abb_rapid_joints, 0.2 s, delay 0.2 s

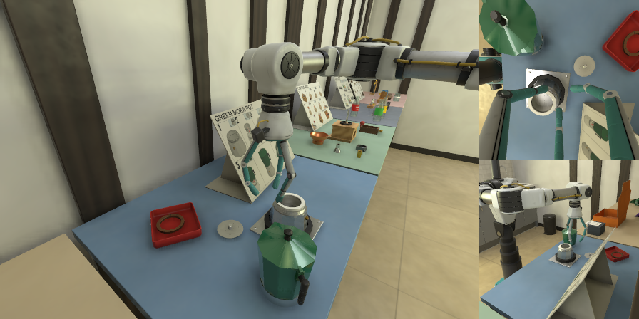R joints 99 24 -93 87 -86 89 -87, 543 -3 118, -1 0 -100, 86 -50 -1, 54, tips 0 -33 200, 29 17 200, -29 17 200. Torso joints 287. Camera 373 439 419, 46 -78 -41, -86 -51 0
MoveAbsJ [99.0,24.3,-93.1,87.3,-86.3,89.0,-87.0], vmax, fine, tool0;
g_MoveTo 53.8;
Set_thumb [0.0,-32.8,199.7];
Set_index [29.1,16.8,199.8];
Set_middle [-29.1,16.7,200.0];
Set_torso [286.6];

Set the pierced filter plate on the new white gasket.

MoveAbsJ [94.1,12.1,-94.6,65.1,-89.1,85.3,-96.9], vmax, fine, tool0;
g_MoveTo 30.0;
Set_thumb [0.0,-18.9,198.7];
Set_index [15.1,8.9,197.7];
Set_middle [-14.4,8.9,198.0];
